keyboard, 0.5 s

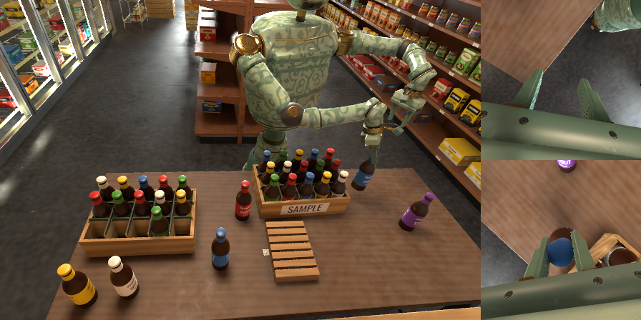R 584 660 792, 34 92 -20, -50 0 -87, 30. L 718 586 963, 0 100 0, -51 0 86, 52. Base. Camera 898, 4 66 75, 100 -6 0

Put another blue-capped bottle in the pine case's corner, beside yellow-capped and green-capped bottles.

R> a38 r109 s14 e4 x10
